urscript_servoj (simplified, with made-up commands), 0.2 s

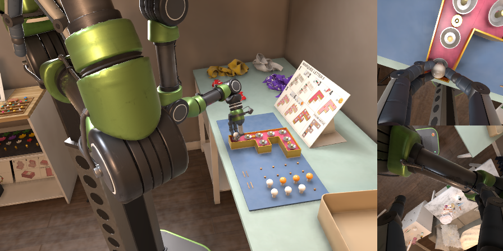R joints 29 79 128 20 115 -14, 234 -344 1600, 0 0 -100, 100 0 0, 126, tips 0 -75 146, 12 74 147, -12 74 147. L joints 69 -10 98 33 -101 69, 231 479 878, -6 6 -100, 72 -69 -8, 14, tips 0 15 144, 12 -17 146, -12 -16 146. Torso joints 791. Base. Camera 624 -626 1736, -42 71 -56, 89 45 -9
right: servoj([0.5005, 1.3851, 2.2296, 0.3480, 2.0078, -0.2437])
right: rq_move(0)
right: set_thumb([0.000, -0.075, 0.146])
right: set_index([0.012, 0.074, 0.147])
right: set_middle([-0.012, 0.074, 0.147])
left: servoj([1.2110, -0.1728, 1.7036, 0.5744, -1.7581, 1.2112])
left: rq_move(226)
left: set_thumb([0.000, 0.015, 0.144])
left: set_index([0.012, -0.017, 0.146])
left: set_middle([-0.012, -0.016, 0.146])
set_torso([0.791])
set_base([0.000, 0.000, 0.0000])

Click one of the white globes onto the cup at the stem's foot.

right: servoj([0.4909, 1.3865, 2.2283, 0.3426, 2.0057, -0.2378])
left: servoj([1.2103, -0.1654, 1.6576, 0.5706, -1.7269, 1.1922])
left: rq_move(255)
left: set_thumb([0.000, -0.010, 0.131])
left: set_index([0.012, 0.007, 0.136])
left: set_middle([-0.012, 0.008, 0.135])
set_base([0.000, 0.000, 0.0003])
